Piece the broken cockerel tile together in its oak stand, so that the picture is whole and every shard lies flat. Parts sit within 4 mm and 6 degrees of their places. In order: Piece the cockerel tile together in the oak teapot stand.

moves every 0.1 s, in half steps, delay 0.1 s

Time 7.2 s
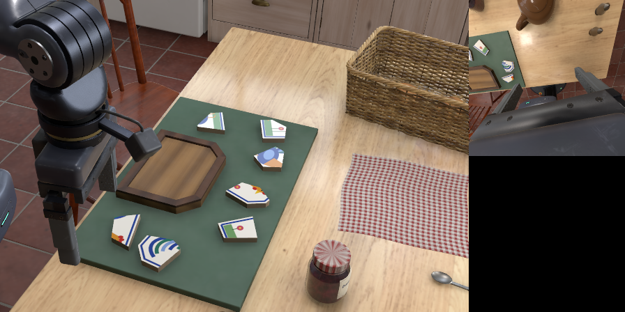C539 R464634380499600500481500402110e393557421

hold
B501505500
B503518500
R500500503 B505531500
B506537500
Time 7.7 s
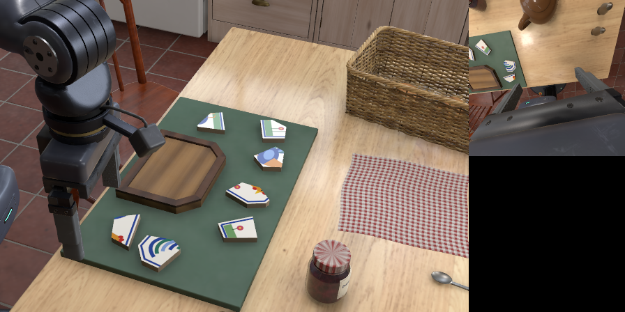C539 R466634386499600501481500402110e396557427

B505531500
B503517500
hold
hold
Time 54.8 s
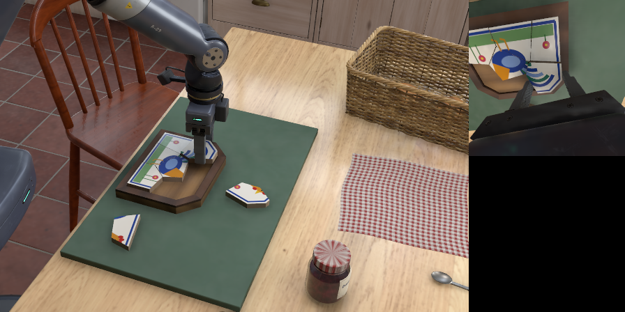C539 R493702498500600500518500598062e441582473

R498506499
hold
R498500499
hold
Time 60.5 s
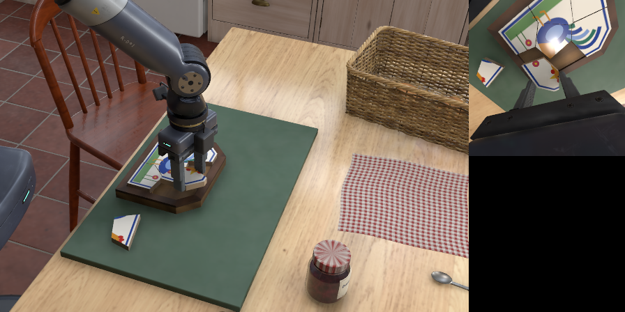C539 R485697470500600499555500584051e433572458

R490508497
R497504498
hold
R500500500
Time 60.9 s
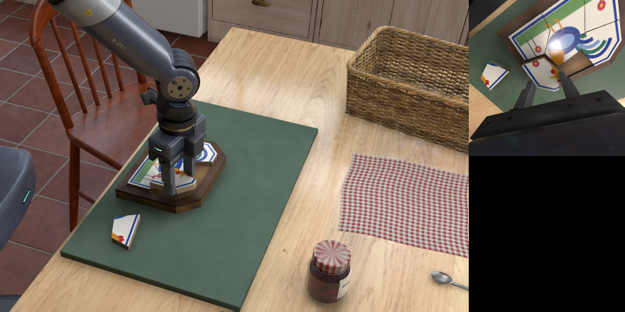C539 R482698470500600500553500585051e434572458

hold
hold
R497502500
R497508500
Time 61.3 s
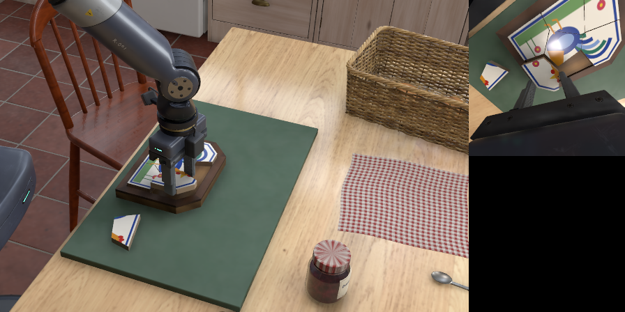C539 R483699471500600500553500585051e434572458

R497510500
R498510499
R498508499
R497506500
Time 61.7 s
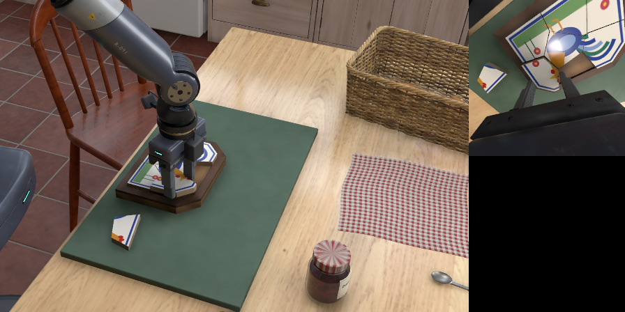C539 R482701471500600500553500585051e435574458

R497504500
R497502500
R498502499
R498506499
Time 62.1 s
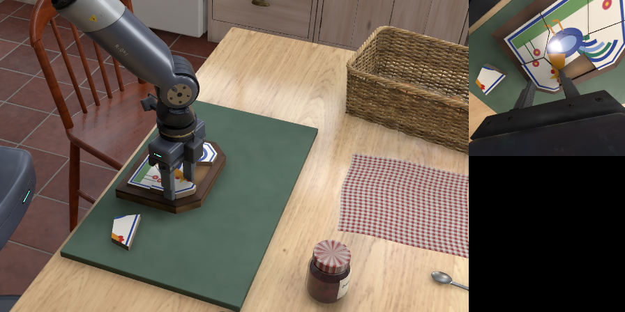C539 R482702471500600500553500585051e436574459

R498506499
R500504500
R500502500
hold
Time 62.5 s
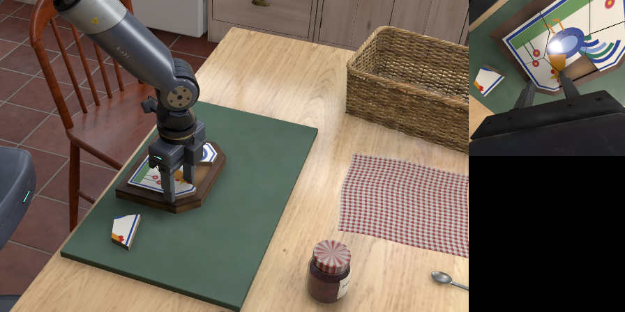C539 R482703471500600500553500585051e437575459

hold
R498498499
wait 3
R498500499500500500510
R498500499500500500506
hold
hold
R498496499
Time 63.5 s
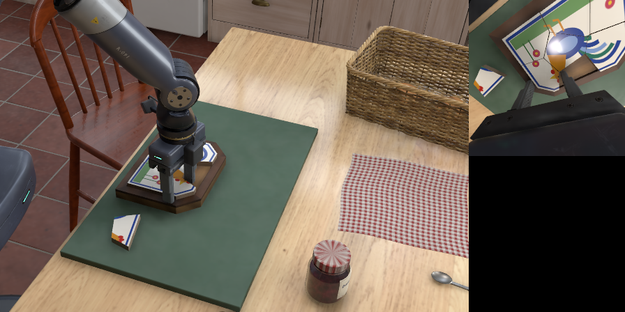C539 R482704471500600500553500585057e437575459

R498490499
R498478496500500500532
R490464490
R475460476
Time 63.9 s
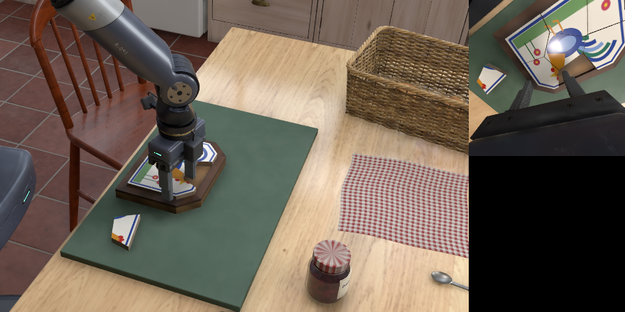C539 R481699470500600500553500585071e434572458

R454472455498502499500
R435486436
R424496425
R425502426
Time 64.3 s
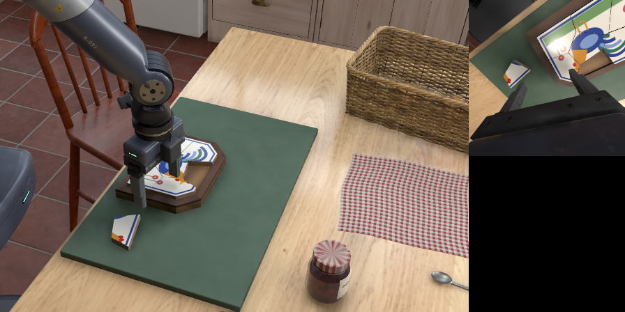C539 R469695459500600500554500584089e424566451

R440510443500502500500
R462516464
R482516481
R493510492
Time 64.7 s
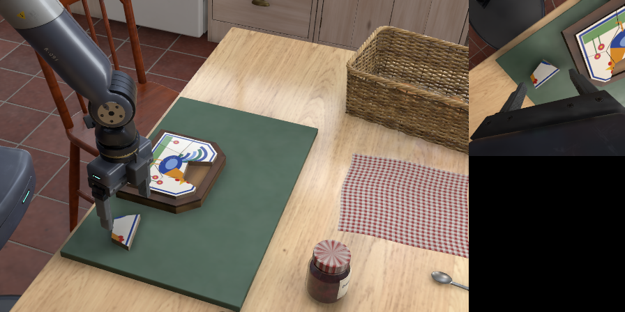C539 R460698450501600500554500584089e422564447

hold
hold
R498508499
R498516499500498500500
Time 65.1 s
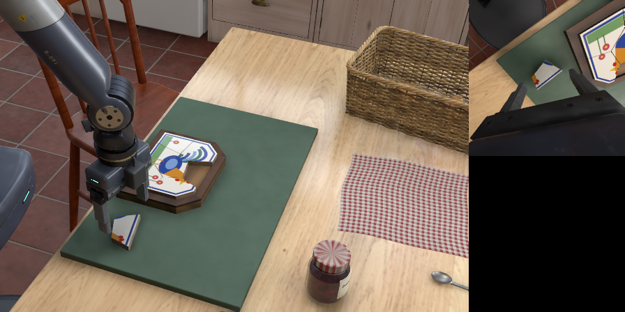C539 R460699450500600500554500584089e423565447

R498522499
R498524499500498500500
R498524499
R500520500
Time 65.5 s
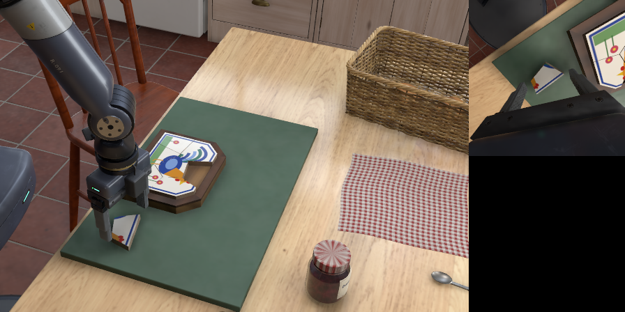C539 R459705450500600500553500585089e428568448

R500512500
R498506499
hold
hold
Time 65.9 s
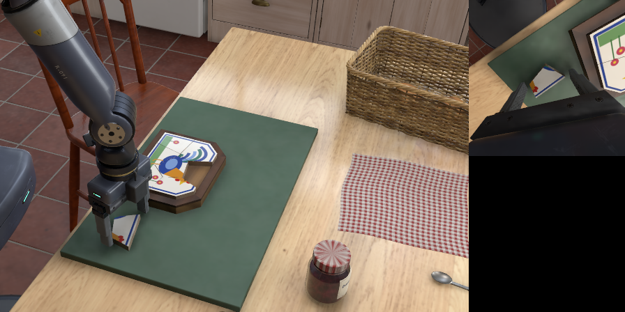C539 R459707450500600500553500585089e430569448

R500498500500500500478
hold
hold
R498500499
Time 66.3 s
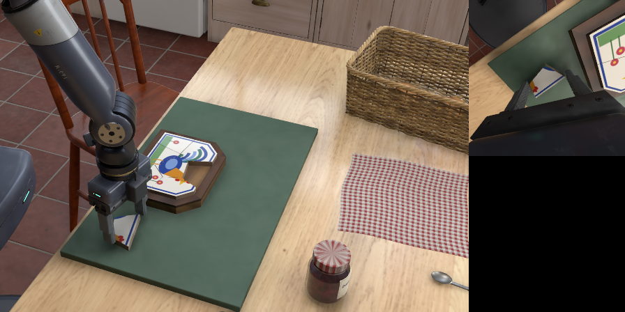C539 R459706450500600500553500585073e430569448

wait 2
R498498499500500500493
R498492499500500500504
R500484500
R503466502
R510450510502502501500
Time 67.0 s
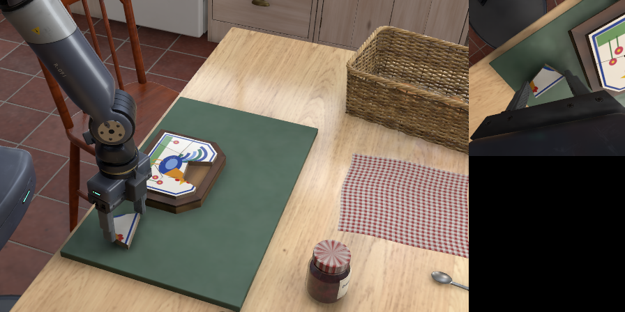C539 R460704450500600499553500585072e427567448

R524454528502506501500
R540470547500508500500
R555484564500510500500
R563494572501512498500
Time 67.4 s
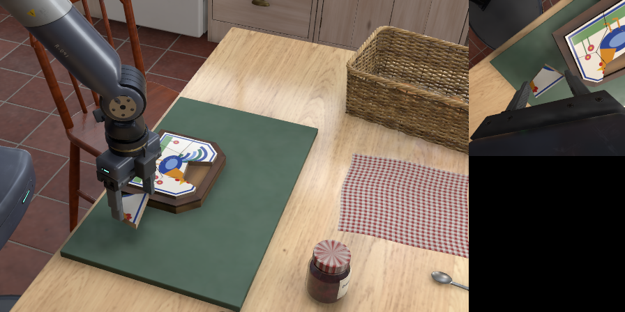C539 R466696457500600499557501582072e424566452

R565500576501512498500
R567500578501512498500
R566500575502514501500
R560500570502512501500
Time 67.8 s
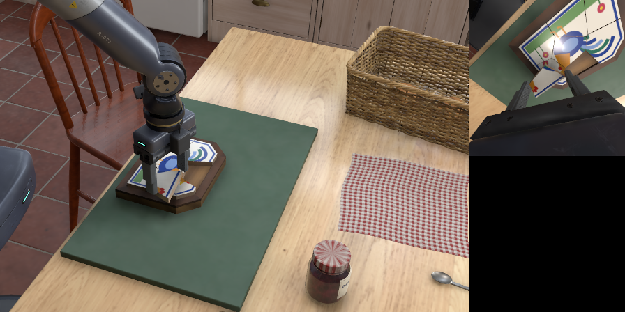C539 R481696474500600499564500577072e432572460

R546504555501510498500
R532510537501506498500
R515510516
R505508506
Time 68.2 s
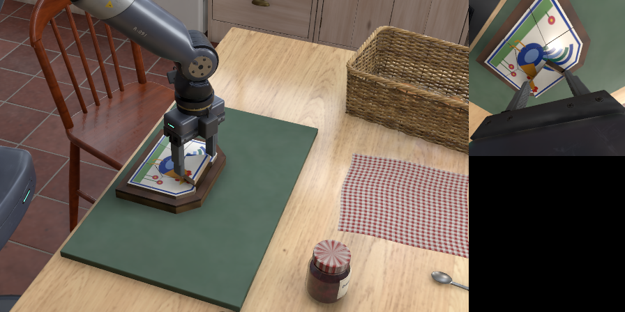C539 R490697484500600500569501573072e437576464

R500504500501502498500
hold
hold
hold
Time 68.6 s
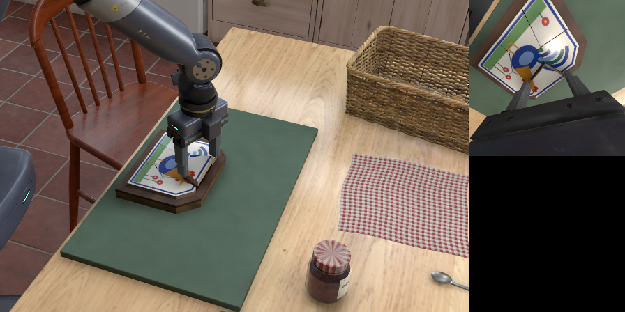C539 R491699484500600500569500572072e438577465

hold
R500500497
R500502497
R500506497
R497508498
R496506499
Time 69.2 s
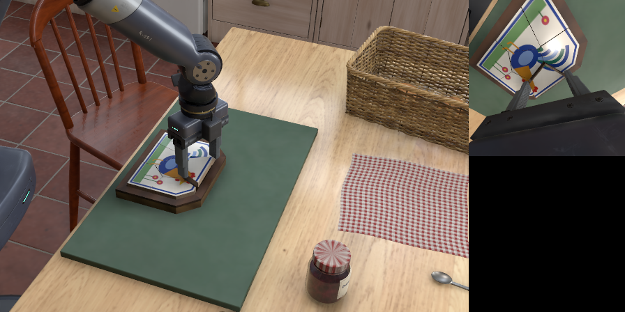C539 R491699484500600500569500572072e438577465

R494504501
R494502501
R496502499
R497504498
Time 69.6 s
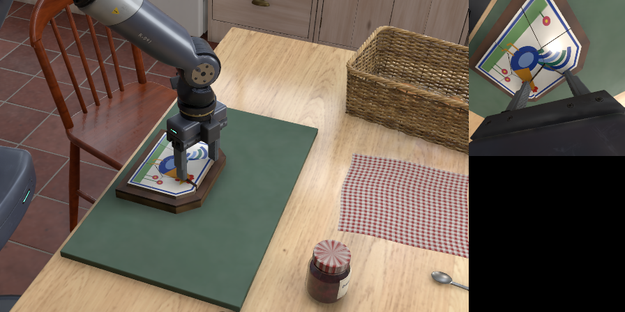C539 R490701485500600500569500572072e439578466

hold
hold
R498498499
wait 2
R498498499500498500510
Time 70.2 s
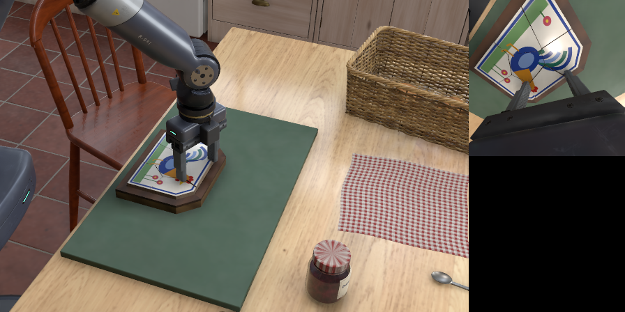C539 R490702485500600500569500572072e439578466

R498498499500498500505
R498498499500500500500
hold
hold
R498494499
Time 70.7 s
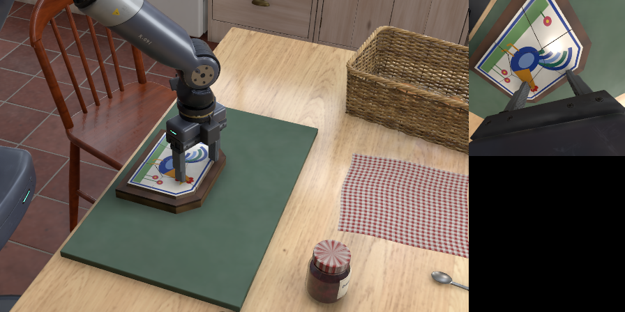C539 R490702485500600500569500572077e439578466

R498482499500500500520
R497466498
R491448496
R480428493
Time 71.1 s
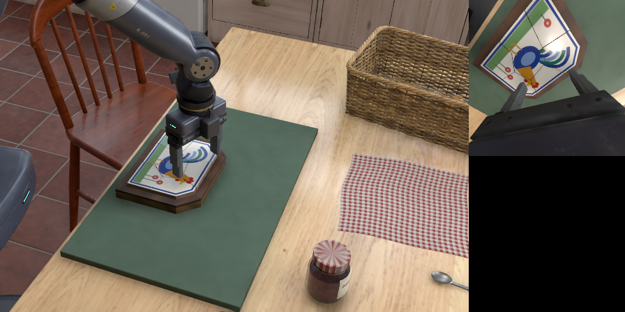C539 R490697484500600500569500572093e437576465

R464418488
R449412482
R440422480
R444440481
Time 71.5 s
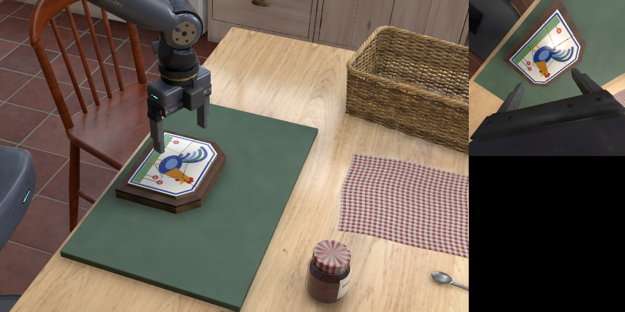C539 R480677481500600500569500572097e419564459

R456460485
R474478491
R488490496
R497496498
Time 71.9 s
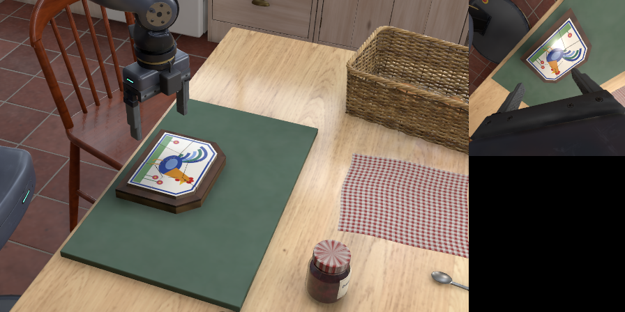C539 R473672479500600500569500572097e412561456

hold
hold
R498500499
hold
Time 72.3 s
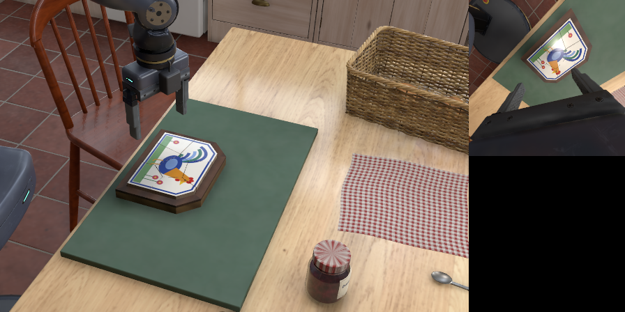C539 R473672479500600500569500572097e412561456

hold
hold
hold
hold
